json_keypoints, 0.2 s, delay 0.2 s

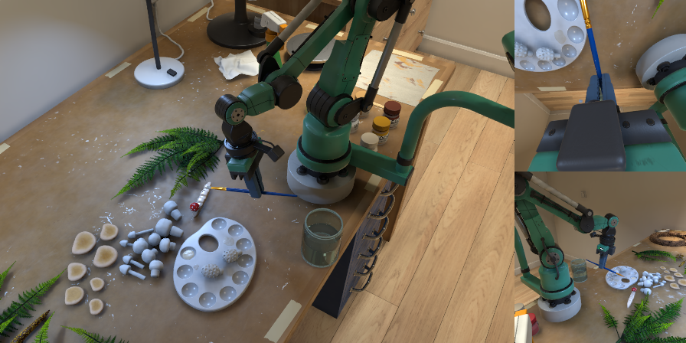R 181 -48 108, -7 22 -97, -98 -21 2, 5. Camera 702 283 774, -60 -38 -71, -53 85 0
{"arm": {"points": [189.5, -75.1, 224.6, 193.3, -45.5, 107.7, 169.1, -50.7, 108.3]}}

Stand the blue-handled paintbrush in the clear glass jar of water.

{"arm": {"points": [179.9, -29.6, 270.0, 180.6, 33.2, 167.3, 160.9, 29.3, 166.8]}}
